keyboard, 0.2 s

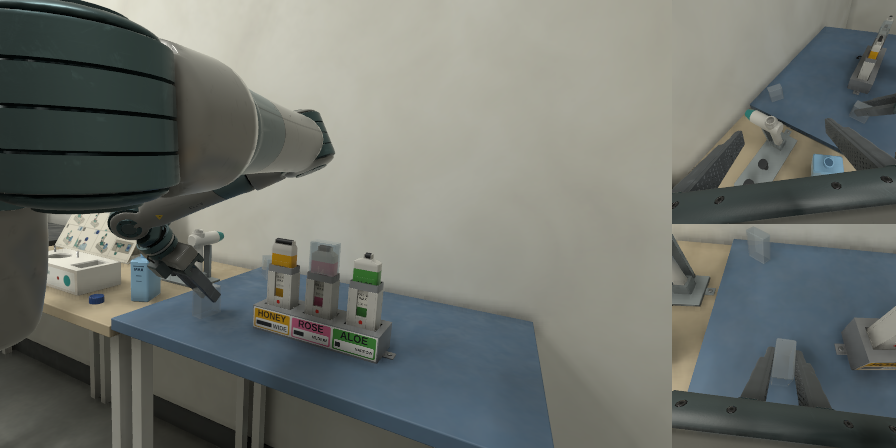R -275 301 822, 36 74 56, 84 0 -54, 30. L -495 95 1036, 75 64 18, 23 0 -97, 128. Base. Camera 1130, 1 14 99, 100 -7 0

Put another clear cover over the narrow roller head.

R> r22 q1 x3
